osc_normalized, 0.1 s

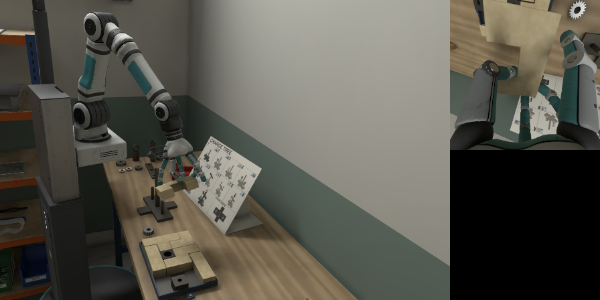R 241 -458 253, 13 -30 -94, 84 54 -6, 48, tips 0 -31 146, 89 -29 145, 19 26 146, -19 26 146, -89 -29 145. Base. Camera -337 -1422 797, 58 74 -35, 80 -59 7

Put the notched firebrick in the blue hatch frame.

[-0.071, -0.136, -0.096, -0.015, 0.005, -0.006, 0.59, 0.000, 0.000, 0.000, 0.000, 0.000, 0.000, 0.000, 0.000, 0.000, 0.000, 0.000, 0.000, 0.000, 0.000, 0.000, 0.000, 0.000, 0.000]
